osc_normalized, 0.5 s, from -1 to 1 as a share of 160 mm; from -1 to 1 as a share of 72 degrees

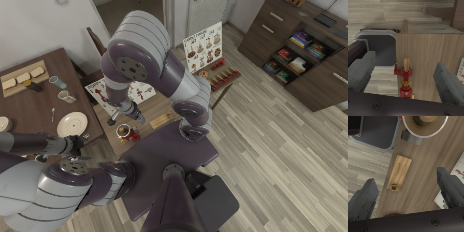R 293 22 313, 1 0 -100, 87 49 1, 94. L 292 321 281, 0 0 -100, 99 -17 0, 94. Base. Camera -12 -30 912, 30 -20 -93, -56 -83 0

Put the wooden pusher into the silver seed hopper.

done
